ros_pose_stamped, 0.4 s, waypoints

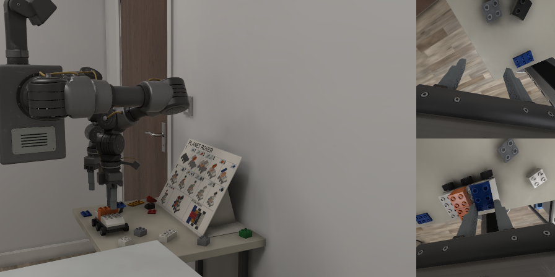R 311 -74 100, 0 0 -100, -13 -99 0, 31. L 368 220 92, 0 0 -100, -74 -67 0, 71. Base. Camera -253 -1456 571, 56 81 -16, 82 -57 1
right_pose: {position: {x: 0.3107, y: -0.0739, z: 0.0997}, orientation: {x: 0.998, y: -0.064, z: 0.000, w: 0.002}}
right_gripper: {position: 0.0308}
left_pose: {position: {x: 0.3680, y: 0.2198, z: 0.0919}, orientation: {x: 0.913, y: -0.408, z: -0.001, w: 0.000}}
left_gripper: {position: 0.0708}
base: {forward: 0.0000, left: 0.0000, turn_left: 0.000}

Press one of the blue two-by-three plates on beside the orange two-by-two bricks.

right_pose: {position: {x: 0.2783, y: 0.0076, z: 0.0955}, orientation: {x: 0.999, y: -0.035, z: -0.002, w: 0.001}}
right_gripper: {position: 0.0195}
left_pose: {position: {x: 0.3680, y: 0.2197, z: 0.0920}, orientation: {x: 0.913, y: -0.408, z: -0.001, w: 0.000}}
base: {forward: 0.0001, left: 0.0000, turn_left: 0.000}
